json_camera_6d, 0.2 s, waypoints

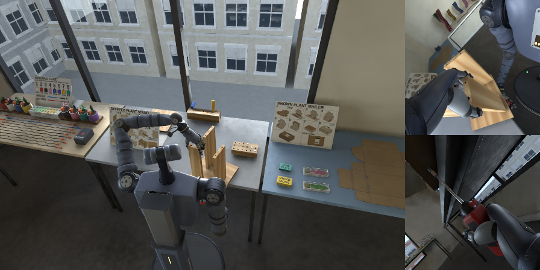R -47 433 1899, -100 -2 2, 3 -85 52, 0, tips 23 33 125, 21 47 113, 5 33 95, -8 32 95, -26 44 104. L -50 89 1601, 8 73 68, -89 -26 39, 66, tips 11 -6 125, 23 -102 125, 4 -71 123, -13 -90 121, -28 -92 108. Base. Camera 2225, -8 -74 -67
{"right": {"position": [-0.047, 0.433, 1.899], "rotation": [-0.008, -0.524, -0.852, 0.029, -0.851, 0.524], "gripper": 0.000, "thumb": [0.023, 0.033, 0.125], "index": [0.021, 0.047, 0.113], "middle": [0.005, 0.033, 0.095], "ring": [-0.008, 0.032, 0.095], "little": [-0.026, 0.044, 0.104]}, "left": {"position": [-0.050, 0.089, 1.601], "rotation": [-0.459, 0.628, -0.629, -0.885, -0.261, 0.385], "gripper": 0.066, "thumb": [0.011, -0.006, 0.125], "index": [0.023, -0.102, 0.125], "middle": [0.004, -0.071, 0.123], "ring": [-0.013, -0.090, 0.121], "little": [-0.028, -0.092, 0.108]}, "base": [0.000, 0.000, 0.000]}

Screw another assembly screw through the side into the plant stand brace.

{"right": {"position": [-0.046, 0.430, 1.898], "rotation": [-0.014, -0.523, -0.852, 0.016, -0.852, 0.523], "gripper": 0.000, "thumb": [0.020, 0.054, 0.119], "index": [0.019, 0.033, 0.104], "middle": [0.006, 0.026, 0.078], "ring": [-0.006, 0.025, 0.085], "little": [-0.017, 0.036, 0.098]}, "left": {"position": [-0.049, 0.100, 1.612], "rotation": [-0.472, 0.618, -0.629, -0.879, -0.270, 0.393], "gripper": 0.050, "thumb": [0.018, -0.062, 0.112], "index": [0.021, -0.067, 0.128], "middle": [0.004, -0.071, 0.123], "ring": [-0.013, -0.091, 0.121], "little": [-0.028, -0.092, 0.108]}, "base": [0.000, 0.000, 0.000]}
